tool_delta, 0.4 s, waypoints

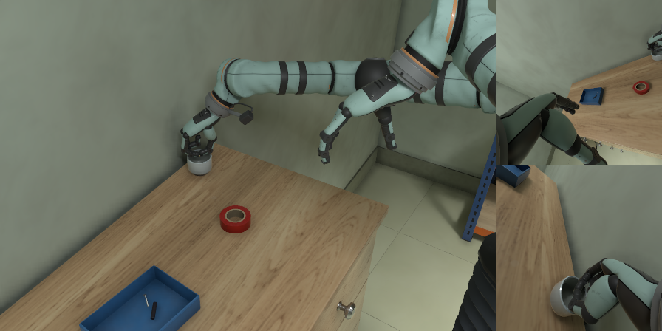R -112 680 959, 0 100 0, -98 0 -22, 0, tips 15 33 90, 16 43 91, 6 37 55. L 152 418 610, 0 100 0, 98 0 22, 81, tips 13 10 103, 18 -89 104, 3 -90 105. Camera 719, 0 59 81, 100 0 0

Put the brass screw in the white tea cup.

R500500502500500500501t500497500i500501500m500500500 L500500500500500500500
